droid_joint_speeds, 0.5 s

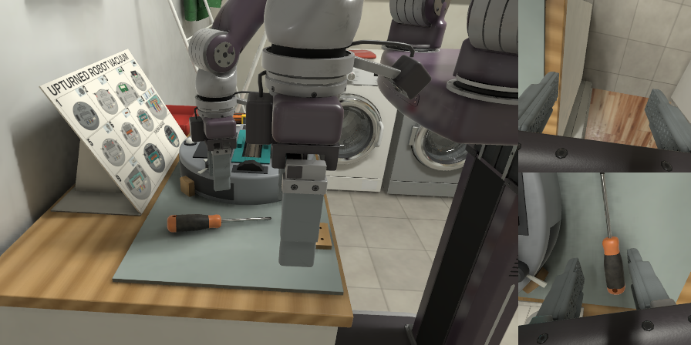R joints -37 64 8 62 1 47 19, 476 129 116, -1 0 -100, -30 95 0, 48. L joints 40 23 19 100 0 38 -40, 360 439 241, 0 0 -100, 0 100 0, 94. Torso joints 793. Base. Camera 389 731 436, 2 -89 -46, -100 -4 3

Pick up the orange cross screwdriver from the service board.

[-0.01, 0.25, -0.02, -0.21, -0.01, -0.02, -0.01, 0.49, 0.00, 0.00, 0.00, 0.00, 0.00, 0.00, 0.00, 0.00, 0.000, 0.000, 0.000, 0.000]
